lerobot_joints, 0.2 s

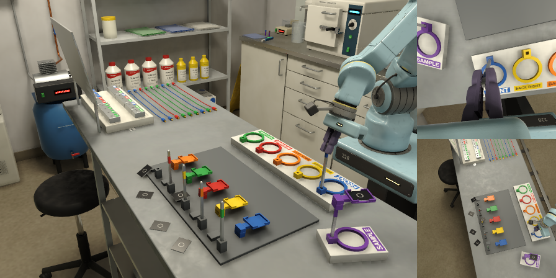R joints -70 25 -65 133 50 26 134, 460 98 171, 38 0 -93, 0 -100 0, 5. Torso joints 578. Base. Camera 1141 680 612, -45 -78 -44, -87 50 -1
{"j1.pos": -69.9, "j2.pos": 25.0, "j3.pos": -65.2, "j4.pos": 133.1, "j5.pos": 50.1, "j6.pos": 25.8, "j7.pos": 133.9, "grip.pos": 7, "t1.pos": 578.4, "forward.pos": 0.0, "left.pos": 0.0, "turn_left.pos": 0.0}

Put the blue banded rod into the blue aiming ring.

{"j1.pos": -68.4, "j2.pos": 25.1, "j3.pos": -63.3, "j4.pos": 133.4, "j5.pos": 52.1, "j6.pos": 24.7, "j7.pos": 132.6, "grip.pos": 0, "t1.pos": 578.4, "forward.pos": 0.0, "left.pos": 0.0, "turn_left.pos": 0.0}
